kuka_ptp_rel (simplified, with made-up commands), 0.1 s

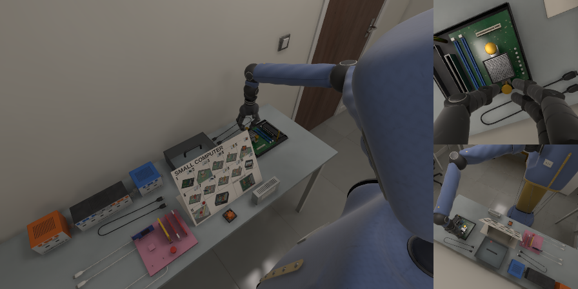R joints 73 54 -91 69 -72 -5 42, 817 -601 81, 0 0 -100, 48 88 0, 23, tips 0 -23 176, 15 22 178, -15 22 178. Torso joints 854. Base. Camera 135 196 1065, 52 -42 -74, -65 -76 -3

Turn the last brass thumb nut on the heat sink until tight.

PTP_REL {A1 1.67, A2 0.14, A3 -3.07, A4 0.53, A5 1.63, A6 1.38, A7 -9.87}
GRIP(22.6)
SET_torso({t1 -0.9})
